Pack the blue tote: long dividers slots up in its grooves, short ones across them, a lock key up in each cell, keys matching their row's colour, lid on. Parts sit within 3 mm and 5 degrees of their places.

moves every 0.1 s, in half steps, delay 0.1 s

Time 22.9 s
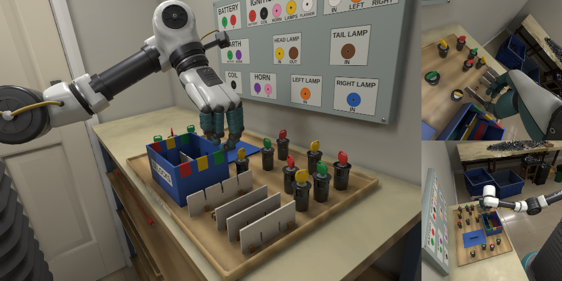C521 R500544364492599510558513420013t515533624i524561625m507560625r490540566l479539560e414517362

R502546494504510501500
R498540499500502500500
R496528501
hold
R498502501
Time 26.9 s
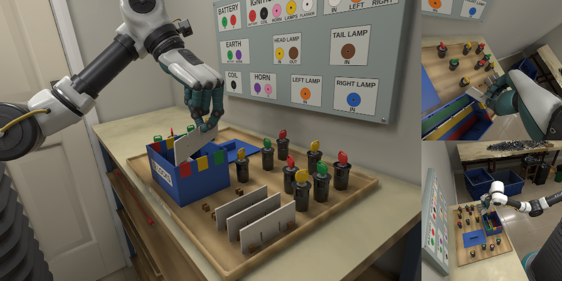C521 R489534372493600500593507464000t515540624i524553625m506553625r490541557l479541552e406527358

R447496539496424491500
R446498539496422491500r499501499
R446498537498422491500
R447498535500426492500
R452500532502432492500
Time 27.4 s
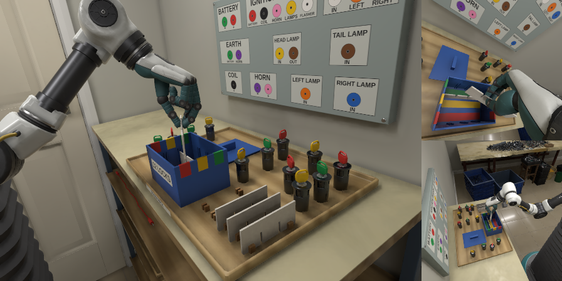C521 R478534380502600496597499526000t515540624i524553625m506553625r490542556l478541551e397536350

R459504528502444492500
R472508519504462495500
R484512512502478499500
R493510504
Rt501518493r500501500
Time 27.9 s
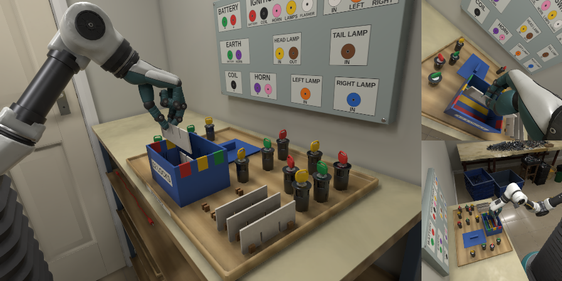C521 R472537384507600499584495553000t515540624i524553625m506553625r490542556l478541551e393538342

hold
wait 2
R498500501498498501500
R497502503493498502500
R496504505
R497504503
